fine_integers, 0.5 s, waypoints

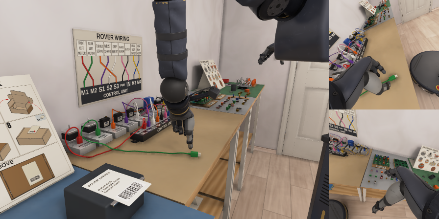R 466 -274 290, -13 32 -94, 92 39 0, 96, tips 15 -12 123, 21 106 124, 4 106 125, -13 107 122, -28 104 102. L 133 412 52, -9 -15 -98, -85 52 0, 15, tips 15 -26 124, 15 -68 125, 7 -44 74, -10 -41 66, -21 -39 59. Base. Camera -440 760 335, 88 -39 -25, -40 -92 2
46599,-27436,28981,-15689,-23660,-2789,9600,1495,-1205,12306,2109,10566,12423,397,10634,12532,-1253,10671,12162,-2814,10437,10222,13317,41249,5215,14579,-26065,1309,1547,1470,-2561,12393,1524,-6841,12512,664,-4375,7395,-1010,-4063,6570,-2149,-3911,5918,0,0,0

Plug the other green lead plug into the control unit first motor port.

46628,-27410,28973,-15690,-23659,-2783,9600,1492,-1200,12307,2112,10562,12425,393,10631,12533,-1256,10666,12164,-2816,10434,10224,13502,40632,2149,11988,-21359,4712,1565,1482,-2537,12396,1475,-6777,12512,659,-4369,7397,-1012,-4060,6573,-2114,-3897,5861,-2,-2,1
